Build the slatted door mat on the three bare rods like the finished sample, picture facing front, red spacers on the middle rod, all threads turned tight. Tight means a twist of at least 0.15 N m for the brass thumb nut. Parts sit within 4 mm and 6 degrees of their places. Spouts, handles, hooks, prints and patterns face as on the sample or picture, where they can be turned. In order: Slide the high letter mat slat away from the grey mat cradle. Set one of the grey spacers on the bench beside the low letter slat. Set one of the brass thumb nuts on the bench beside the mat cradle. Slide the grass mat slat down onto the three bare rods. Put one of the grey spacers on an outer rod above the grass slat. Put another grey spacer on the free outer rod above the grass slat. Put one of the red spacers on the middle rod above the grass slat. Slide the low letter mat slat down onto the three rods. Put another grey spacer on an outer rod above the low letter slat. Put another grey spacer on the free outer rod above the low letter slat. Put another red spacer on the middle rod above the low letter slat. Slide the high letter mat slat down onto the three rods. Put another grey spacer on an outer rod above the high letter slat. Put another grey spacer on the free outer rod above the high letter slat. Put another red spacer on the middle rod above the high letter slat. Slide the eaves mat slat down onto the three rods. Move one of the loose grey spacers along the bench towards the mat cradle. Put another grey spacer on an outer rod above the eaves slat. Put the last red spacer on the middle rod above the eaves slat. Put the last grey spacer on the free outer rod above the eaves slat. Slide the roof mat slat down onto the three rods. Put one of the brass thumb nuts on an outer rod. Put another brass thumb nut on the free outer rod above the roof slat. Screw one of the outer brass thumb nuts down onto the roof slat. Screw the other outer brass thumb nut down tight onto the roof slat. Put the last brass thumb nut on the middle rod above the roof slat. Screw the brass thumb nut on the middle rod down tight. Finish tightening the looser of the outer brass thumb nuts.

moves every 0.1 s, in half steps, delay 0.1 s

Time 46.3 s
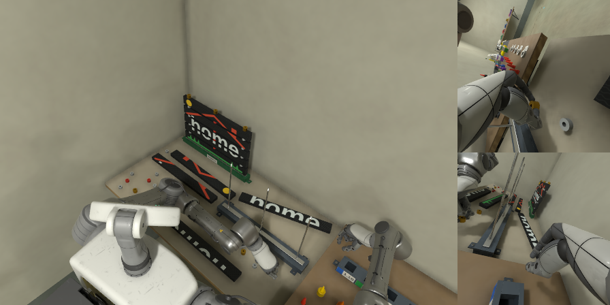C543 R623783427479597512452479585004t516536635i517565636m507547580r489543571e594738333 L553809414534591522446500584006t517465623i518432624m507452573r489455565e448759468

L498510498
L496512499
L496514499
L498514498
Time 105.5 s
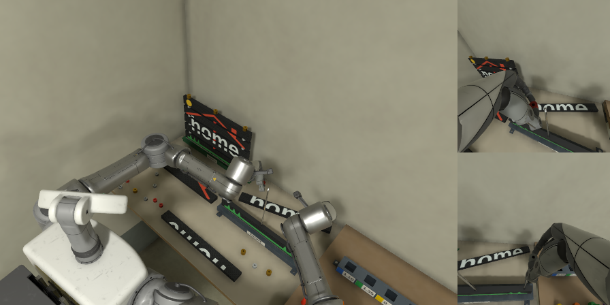C543 R582736426481591536589500546005t517536622i518566623m507548573r489545565e560704307 L541732459541591498495500400005t517464622i518434624m507452573r489455565e441704473

Rt499503499 L503500497t499497499
Rt499503499 L511500495t499497499
Rt499503499 L519502494t499497499e516486482
Rt499503499 L521504493t499497499e518480479
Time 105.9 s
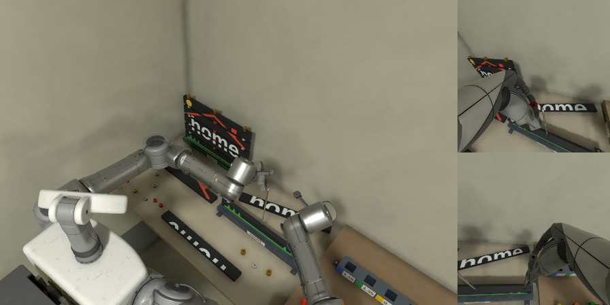C543 R582736426481591536589500546005t517536622i518566623m507548573r489545565e560704307 L544732458540591498495500400005t517464622i518434624m507452573r489455565e442703471

Rt499503499e501500506 L518504496t499497499e516486482
Rt499504499 L510506498t499497499e508490490
Rt499504499 L502506500t499497499
Rt499504499 L496508499t499497499
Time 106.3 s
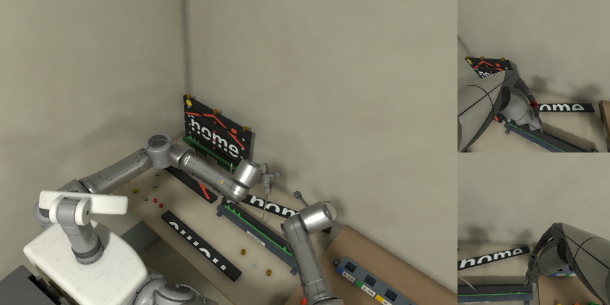C543 R582736426481591536589500546005t517536622i518566623m507548573r489545565e560703307 L547734458541591498495500400005t517464622i518434624m507452573r489455565e444700469

Rt499503499 L496508499t499497499
Rt499503499 L498508498t499497499
Rt499503499 L498504498t499497499
Rt499504499 Lt499497499
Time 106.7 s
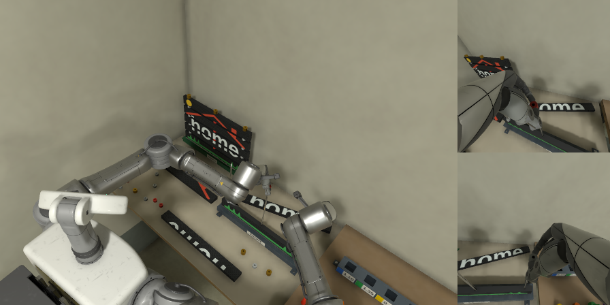C543 R582736426481591536589500546005t517536622i518566623m507548573r489545565e560703307 L547736458541591498496500400005t517464622i518434624m507452573r489455565e444702469

Rt499504499 L496498499t499497499
Rt499503499 Lt499497499
Rt499503499 Lt499497499
Rt499503499 Lt499497499
Rt499504499 L498500500t499497499
R496502499t499504499 L498502500t499497499
R496504499t499504499 L496504499t499497499
